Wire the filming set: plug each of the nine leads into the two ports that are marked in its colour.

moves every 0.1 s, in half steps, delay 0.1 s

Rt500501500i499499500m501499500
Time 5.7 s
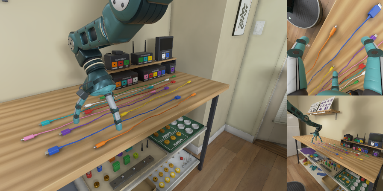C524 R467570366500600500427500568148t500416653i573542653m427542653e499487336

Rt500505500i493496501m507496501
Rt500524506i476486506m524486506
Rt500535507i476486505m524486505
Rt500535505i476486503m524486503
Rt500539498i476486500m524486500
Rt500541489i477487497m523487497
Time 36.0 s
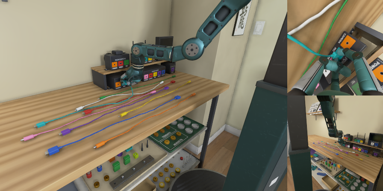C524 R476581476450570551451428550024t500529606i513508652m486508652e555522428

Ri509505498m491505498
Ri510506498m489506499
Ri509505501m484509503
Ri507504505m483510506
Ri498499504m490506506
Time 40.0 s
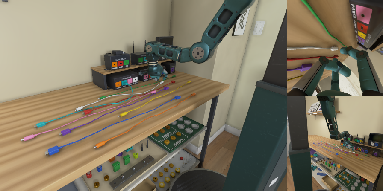C524 R529581496537571560538429560035t500529606i521512652m479512653e566527432

R504530506
R502528504500502500500
R500522502
R500514500
hold
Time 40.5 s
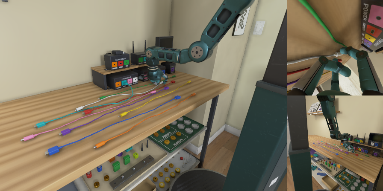C524 R530588497539571559539429559035t500529606i521512652m479512653e566526433

R500502500
hold
R500500500
Ri491495500m509495499
Ri484491495m509495500
Ri483490493m518489492
Ri480489488m520488489
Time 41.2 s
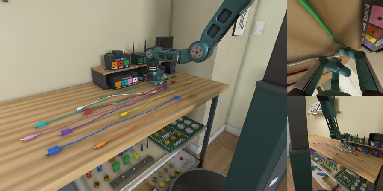C524 R530588497539570559539429559028t500529606i516509652m483510653e566526433

Ri481489486
Rm517490490
hold
hold
Rt500500499
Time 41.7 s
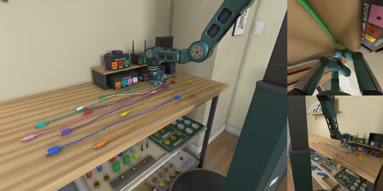C524 R530588497539570559539429559020t500529606i509505649m486508652e566526433

hold
hold
R500504498
R500502498
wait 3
Rt500500501i484491491m518489489
hold
Rt500500499
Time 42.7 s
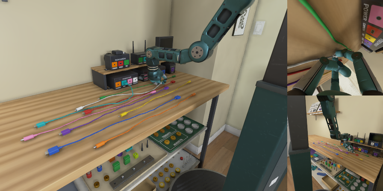C524 R530588497539571559539429559020t500529606i509505649m486508652e566526433

R500502500500500500500
hold
hold
hold
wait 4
R494474498500490500500
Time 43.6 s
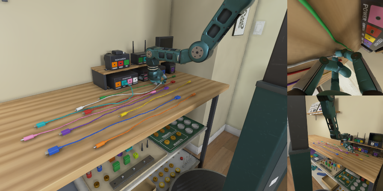C524 R530588497539570559539429559020t500529605i509505650m487508652e566526433

R486448495498476500500
R477442485498458500500
R471454476498442500500
R466466468500434500500
R464478464500432500500
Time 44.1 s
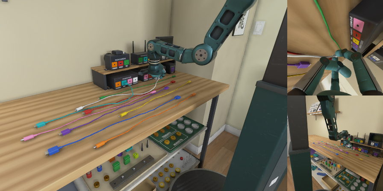C524 R525578494520571567521430568020t500529605i509505650m487508652e570529429

R462488462500432500500
R460494462500432500500
R458502460500432500500
R454510462500434500500
R445522475502438500500
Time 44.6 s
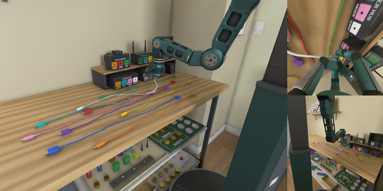C524 R513574484477572566477430568020t500529605i509505650m487508652e577532422

R441532491502446502500
R447528513500464502500
R459518528500484500500
R475510523
R489504513500498500500
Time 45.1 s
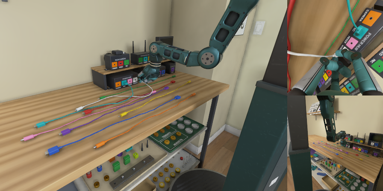C524 R499580483453571553453429553020t500529605i509505650m487508652e573530425

hold
hold
hold
hold
hold
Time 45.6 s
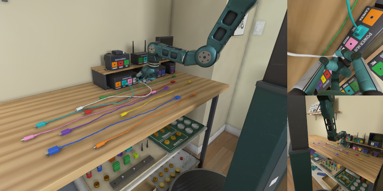C524 R498581485452571552453429552020t500529605i509505650m487508652e571530426

hold
hold
R496500502500506500500
R490500507500512500500
R488500509500510500500
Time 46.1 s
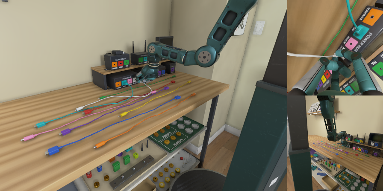C524 R497581485453571553453429553020t500529605i509505650m487508652e571529427

R492500508
R494500506
R494500506
R494500508
R494500508
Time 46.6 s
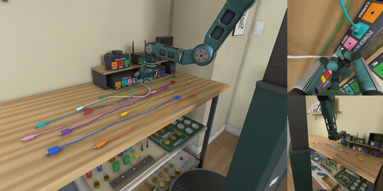C524 R495581487455571555456429555020t500529605i509505650m487508652e568528428

hold
hold
hold
R494500506
R492500508
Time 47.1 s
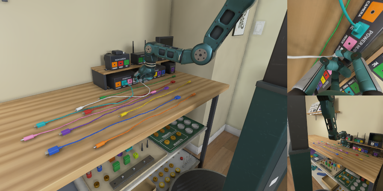C524 R495581487455571555456430555020t500529605i509505650m487508652e567528429

R493498510
R493498510
hold
hold
R496498504
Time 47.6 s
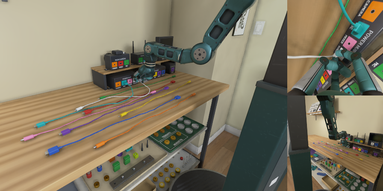C524 R494581488456571554455430555020t500529605i509505650m487508652e567527429

R498498502
R500500502
hold
hold
Rt500500501i510505499m494503500
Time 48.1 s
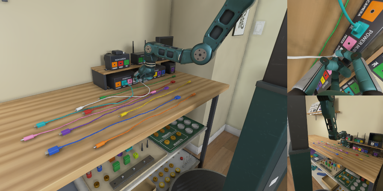C524 R494581488455571555456429555020t500529605i509505650m487508652e567528429

Rt500500502m491505500
Ri510506499m489506500
Ri509505500m494503500
Ri503501502m502499500
R500500498i499499503m505497501
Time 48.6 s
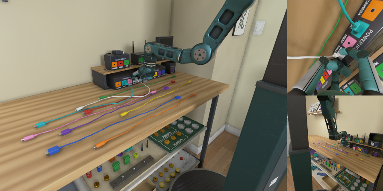C524 R494581488455571555456429555036t500529606i520512649m478513651e567528429

Ri497498503
hold
hold
hold
R508502496500496500500
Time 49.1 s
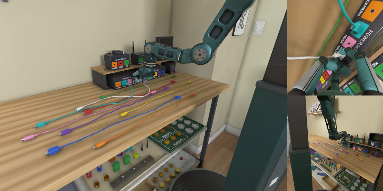C524 R494581488455571555456429555030t500529607i518510652m482510652e567528429

R515502489500492500500
R515502489500492500500
R508502496
R504502500502498498500
hold
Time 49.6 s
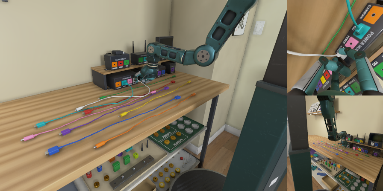C524 R497582486453571553453429553030t500529607i518510652m482510652e570529428

R500500498500500500500
hold
R500500500
hold
Ri491495500m509495500
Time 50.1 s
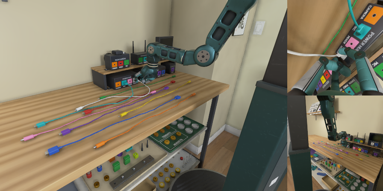C524 R497582486453571553453429553030t500529607i518510652m482510652e570529427

Ri483490493m517490492
Ri482490491m518489490
Ri484491489m516491489
Ri481489486m519489486
hold
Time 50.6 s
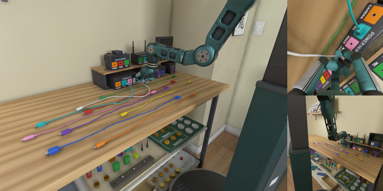C524 R497582486453571553453429553016t500529607i509505650m491505650e570529428

hold
hold
Rt500500499
Rt500500498
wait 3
R500498500
R498498504
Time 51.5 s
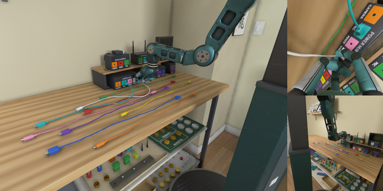C524 R497582486453571553453429553016t500529605i509505650m492505650e570529428

R494498508
R491498513
R485496519t500500502
R479494525t500500501
R476492529t500500499
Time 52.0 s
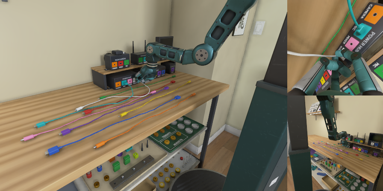C524 R496582487453571552452430553015t500529606i508505649m492505649e568528429

R478494529t500500499
R476492529
Rt500500501
R485494519
R494496508
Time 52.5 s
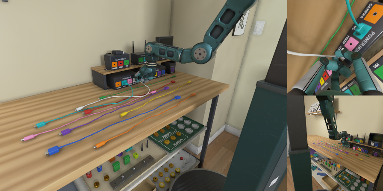C524 R495582487454572552451431554015t500529605i508505649m492505649e566527430

R496496506
hold
hold
hold
Rt500500499i498499497m502499497
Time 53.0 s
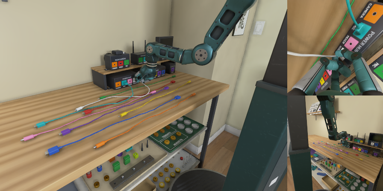C524 R496582487453571552452430553015t500529606i508505649m492505649e568528429

Ri509505499m491505499
Ri509505499m491505499
Rt500500501i509505498m491505498
Ri511506499m492505500
Ri509505502m497502502
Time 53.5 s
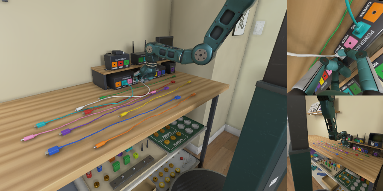C524 R495581488453571553453429553028t500529605i516509646m483510647e568528429

Rt500500501i501501505m500500504
Ri495497503m503498503
Ri495497503m503499503
Ri497498502
hold
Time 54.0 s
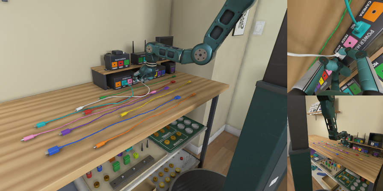C524 R495581488453571553453429553030t500529607i517510651m482510652e568528429

Ri500500501
Ri505503501m495503500
Rm495503500
hold
hold
hold
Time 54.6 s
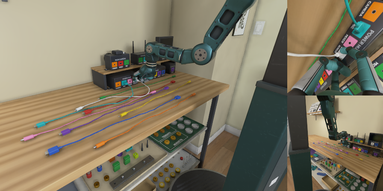C524 R495581488453571553453429553037t500529607i522513653m478513652e568528429

hold
hold
hold
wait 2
R519486481500504500500
R542470466500510500500
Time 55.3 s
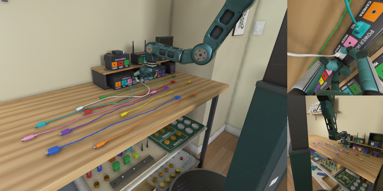C524 R495581488453571553453429553037t500529607i522513653m478513652e568528429

R567460470500530500500
R583456487500548500500
R587464509498560500500
R580474526498564500500
R572484536500566500500
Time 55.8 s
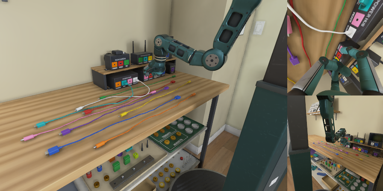C524 R515571485475571566476430567037t500529607i522513653m478513652e578532422

R568492538500566500500
R564498537500566498500
R562502535500566498500
R558506531500564500500
R556512529500564500500
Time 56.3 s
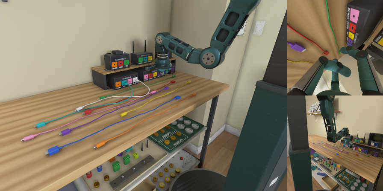C524 R534570495518571568518430569037t500529607i522513653m478513652e576531426

R552522527502560500500
R545530522502554498500
R533538512502540498500
R520542507500524500500
R512532501500512502500
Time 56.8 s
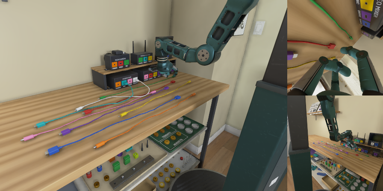C524 R546578500547570553546429553037t500529607i522513653m478513652e574529432

R504516500
hold
R500500500500500500500
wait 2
R504512504500498500500
R508524508
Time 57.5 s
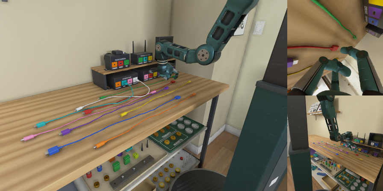C524 R547581500549571551549429551037t500529607i522513653m478513652e574529432

R508530508500498500500
R504528506
R502522502
R500516500
hold
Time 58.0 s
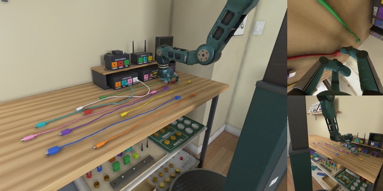C524 R549587502548571552548429552037t500529607i522513653m478513652e574529433

hold
hold
hold
Ri492495500m508495500
Ri483490494m516491495
Ri483490493m517490494
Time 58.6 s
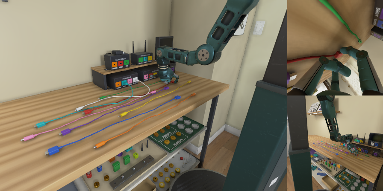C524 R549588502548571552548429552035t500529607i521512653m479512652e574529433

Ri481489490m518489491
Ri480489488m520489488
hold
hold
hold
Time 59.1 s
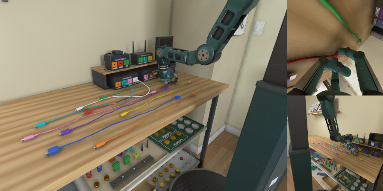C524 R549588502548571552548429552027t500529607i516509652m484509652e574529433

hold
hold
R498476506500490500500
R497450510498476500500
R495444514498460500500
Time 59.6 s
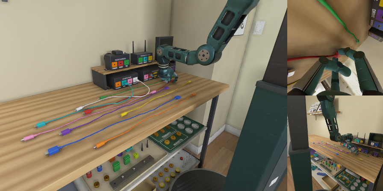C524 R548585503545571554545429554027t500529607i516509652m484509652e575529432

R495454514498446500500
R493468510498440500500
R486478507498436502500
R482486503500436502500
R478490497500436500500
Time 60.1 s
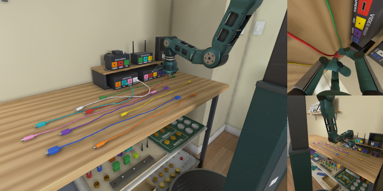C524 R545575505511572568513431571027t500529607i516509652m484509652e580531428

R476496493502436500500
R472500492502436500500
R468506492504436502500
R464512494504436502500
R456522502504442500500
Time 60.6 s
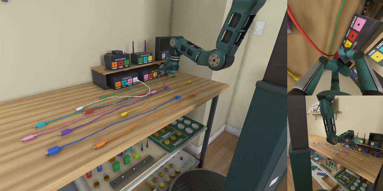C524 R536575503471571564472429565027t500529607i516509652m484509652e585533425

R451528513504452500500
R453526523502468500500
R461516528500486500500
R477508521500496500500
R491504511
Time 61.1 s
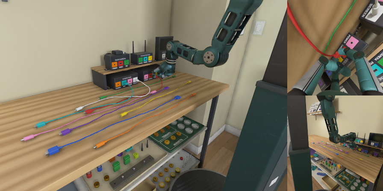C524 R524581508453570554454428552027t500529607i516509652m484509652e581531431

hold
R500498500
hold
hold
R496500506498496500500
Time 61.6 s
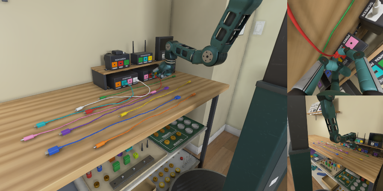C524 R524581509452570554454428552027t500529607i516509652m484509652e580530432

R493500510498496498500
R491498511498498498500
R492500506
R492500506
R492500508
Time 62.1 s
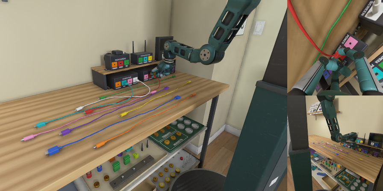C524 R522581510452571552452429552027t500529607i516509652m484509652e579529435

R493498510
R493500510
R493500510
hold
hold
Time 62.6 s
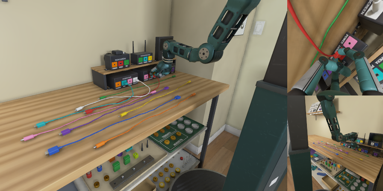C524 R521581512452571552452430552027t500529607i516509652m485509652e577528437

hold
R491500511502500502500
R489502515504500504500
R489500515
R487500515
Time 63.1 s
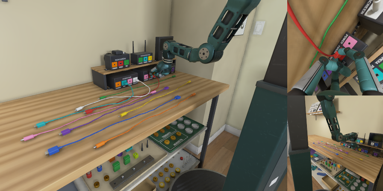C524 R521581512451570552453428551027t500529607i516509652m485509651e577528437

hold
R489500515
hold
hold
hold
